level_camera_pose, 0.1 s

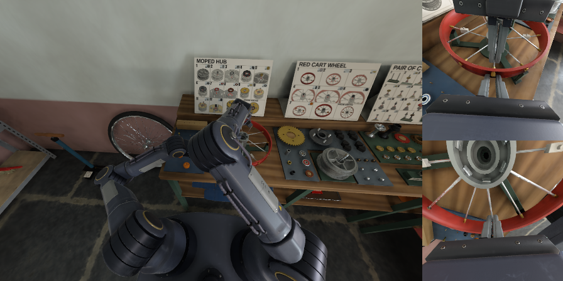R 59 597 429, -26 96 -12, 42 0 -91, 2. L 14 618 408, 68 66 32, 43 0 -90, 13. Base. Head 5 52. Camera 678, 0 79 61, 100 0 0
R515649357474596488542500409002 L503655352568566532543500410013 B500500500 E500500

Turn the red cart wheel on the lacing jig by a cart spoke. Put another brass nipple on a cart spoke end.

R514649357474596488542500409000 L504652351
